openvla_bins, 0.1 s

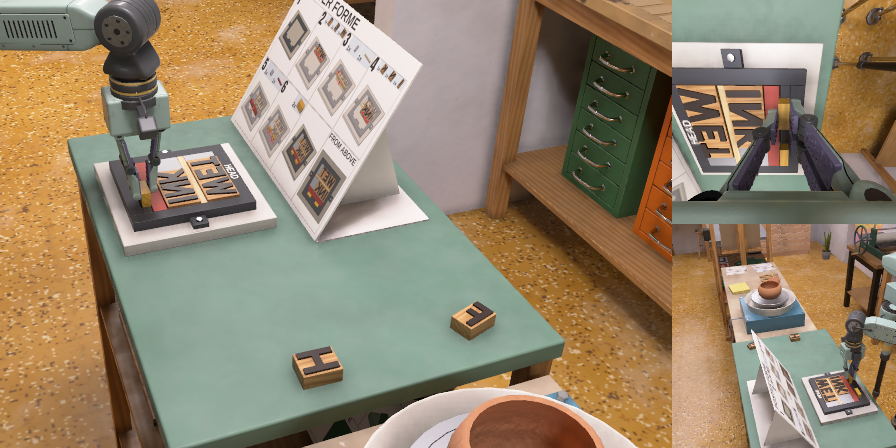R -285 -63 1238, -5 82 57, -92 18 -35, 13. Base. Camera 713, 4 -83 -55

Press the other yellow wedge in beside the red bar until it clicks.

128 128 128 128 128 128 0 128 128 128
